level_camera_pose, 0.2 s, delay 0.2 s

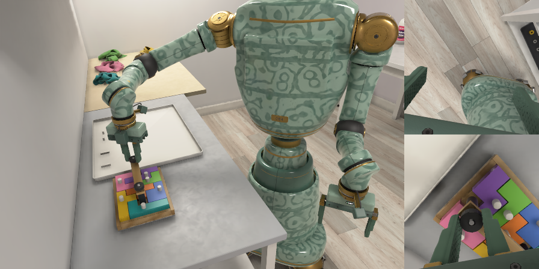R -257 509 749, -1 100 0, 97 1 -25, 27. L 356 664 573, 0 100 0, -89 0 45, 110. Base. Camera 1373, -4 51 86, 100 7 0
R436627437499600500597501475027 L589666393500600500411500545110 B500500500

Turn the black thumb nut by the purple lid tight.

R436627437500600500578500562042
